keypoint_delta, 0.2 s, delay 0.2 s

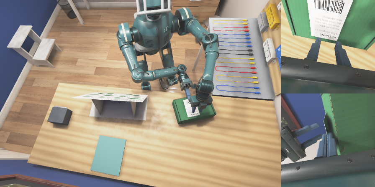R 214 935 365, 17 15 -98, -3 99 14, 0. L 243 906 274, -4 95 -30, 99 8 11, 34. Base. Camera 1035, -10 91 40, 99 11 0

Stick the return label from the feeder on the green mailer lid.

R500499500501489498501513501 L478535494516497504516506506 B500500500
